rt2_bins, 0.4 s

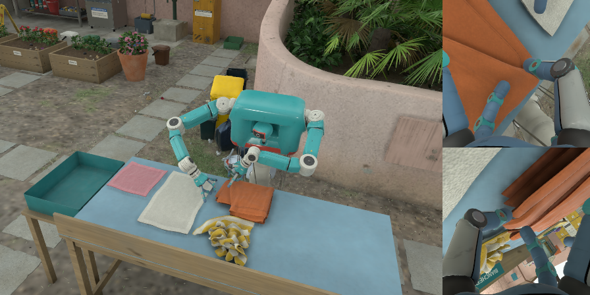R 491 -218 858, 2 72 -70, 3 70 72, 17, tips 0 -15 124, 96 0 109, 0 15 123, -96 0 108. L 378 -130 896, -3 -49 -87, -4 -87 49, 26, tips 0 20 123, 96 0 108, 0 -20 123, -95 0 110. Base. Camera 1909 141 2095, -82 -19 -54, -25 97 5

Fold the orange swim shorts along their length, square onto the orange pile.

0 128 133 123 128 128 128 220 128 128 128 128 128 128 128 128 128 128 128 128 128 128 128 128 128 128 202 128 128 128 128 128 128 128 128 128 128 128 128 128 128 128
